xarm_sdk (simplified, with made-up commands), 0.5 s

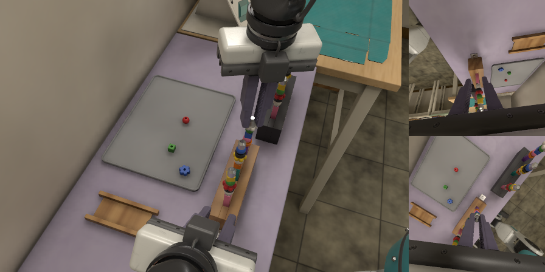R 370 -243 159, 1 0 -100, -92 -39 -1, 12. L 384 -72 111, -5 -70 -71, 100 -7 -1, 28. Base. Camera 355 151 605, 14 -59 -79, -96 -27 3
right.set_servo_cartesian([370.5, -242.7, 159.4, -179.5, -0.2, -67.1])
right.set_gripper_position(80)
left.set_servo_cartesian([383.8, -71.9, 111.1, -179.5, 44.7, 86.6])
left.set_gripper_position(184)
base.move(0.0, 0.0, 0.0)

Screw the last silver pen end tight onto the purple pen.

right.set_servo_cartesian([370.0, -243.7, 159.6, -180.2, -0.1, -106.2])
right.set_gripper_position(179)
left.set_servo_cartesian([383.9, -72.1, 111.1, -179.5, 44.8, 86.6])
base.move(-0.1, 0.0, 0.0)
